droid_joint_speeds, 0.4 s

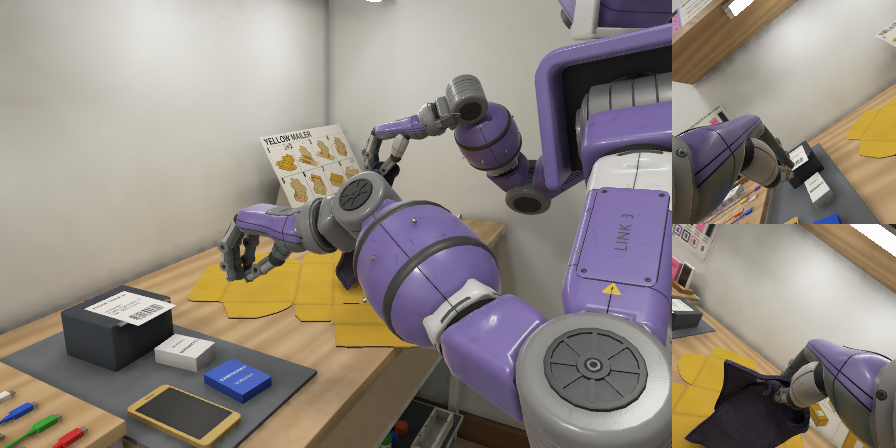R joints 68 35 -29 135 24 -96 40, 517 -127 1015, 34 4 -94, 93 13 34, 0, tips 16 42 125, 21 58 126, 3 56 126, -13 49 121. L joints 17 60 6 136 17 -52 48, 500 300 955, 53 0 -85, -85 0 -53, 0, tips 15 -41 124, 21 -51 126, 4 -50 125, -12 -51 122. Torso joints 397. Base. Camera 67 812 1214, 48 -83 -28, -86 -50 0

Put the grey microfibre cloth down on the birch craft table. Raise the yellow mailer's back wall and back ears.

[0.01, -0.01, -0.01, -0.01, 0.00, -0.01, 0.00, 1.00, 0.000, 0.000, 0.000, 0.000, 0.000, 0.000, 0.000, 0.000, 0.000, 0.000, 0.000, 0.000, 0.00, 0.00, 0.00, -0.01, 0.01, 0.01, 0.00, 1.00, 0.003, -0.003, -0.001, 0.000, 0.000, 0.000, 0.000, 0.000, 0.000, 0.000, 0.000, 0.000, 0.000, -0.021, -0.141, 0.000]
